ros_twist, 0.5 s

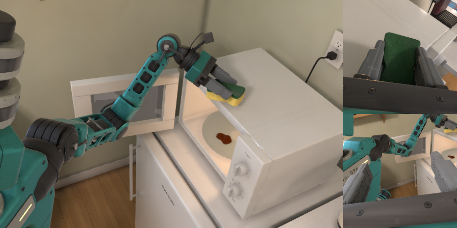R 338 -77 1309, -46 89 -7, 88 46 5, 94. L 384 595 1185, 91 -7 -41, -8 -100 0, 48. Camera 425 -245 1794, -17 73 -66, 95 29 7

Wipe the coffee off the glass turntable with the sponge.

right_twist: {linear: {x: 0.000, y: 0.000, z: 0.000}, angular: {x: 0.00, y: 0.00, z: 0.00}}
right_gripper: {position: 0.094}
left_twist: {linear: {x: -0.124, y: -0.091, z: -0.104}, angular: {x: 0.00, y: 0.02, z: 0.32}}
left_gripper: {position: 0.047}
